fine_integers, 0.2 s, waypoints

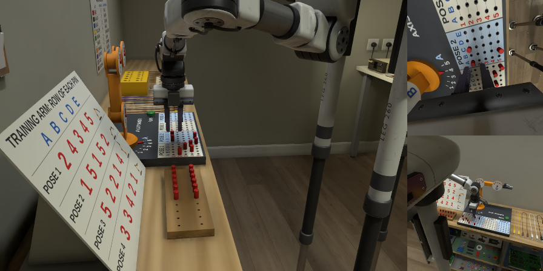R 588 -141 73, 0 -1 -100, -100 0 0, 23. Camera 610 815 430, -11 -92 -37, -99 11 1
58784,-14058,7296,22199,-22207,118,2266

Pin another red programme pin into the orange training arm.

57576,-3864,7340,22142,-22275,76,2266
